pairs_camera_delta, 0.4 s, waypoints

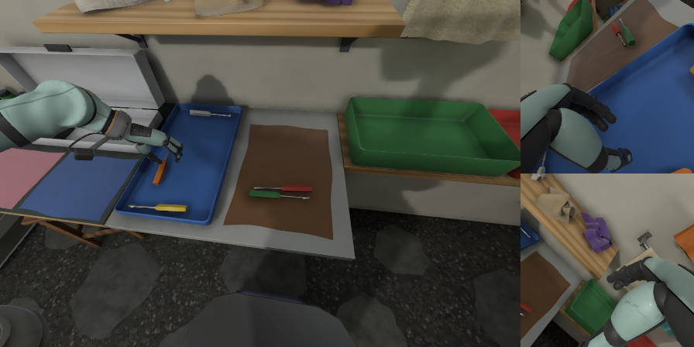R 120 -137 -22, 4 55 83, 14 -83 54, 81, tips 13 -10 103, 18 89 104, 3 90 105. L -244 -38 496, 4 55 83, -98 20 -9, 33, tips 13 -17 104, 18 -62 106, 4 -62 105. Base. Head 9 41. Camera 455, -4 -55 -83

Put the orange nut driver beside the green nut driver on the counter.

R: position x=+0 y=+0 z=+0 | L: position x=-47 y=+2 z=+21 rotation rx=+0.4 ry=+7.0 rz=+11.3 grip=-1 thumb thumb_x=+0 thumb_y=+0 thumb_z=+0 index index_x=+0 index_y=-1 index_z=-1 middle middle_x=+0 middle_y=+0 middle_z=+0 | base forward=+0 left=+0 turn_left=+0.0 | head pan=-0.1 tilt=+0.0
